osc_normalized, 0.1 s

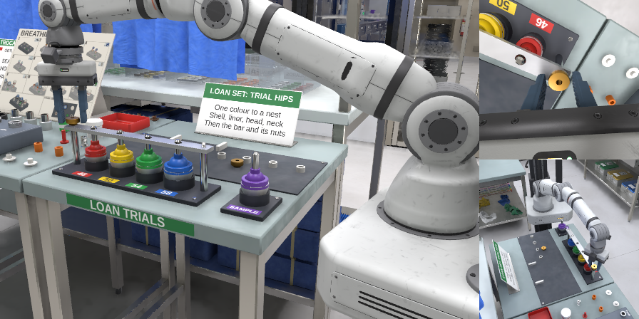R 781 177 114, 1 0 -100, 74 67 0, 36. Camera -105 752 359, 57 -76 -32, -80 -60 2

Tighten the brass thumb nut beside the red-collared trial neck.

[0.003, 0.000, 0.003, 0.007, 0.001, 0.276, 0.34]
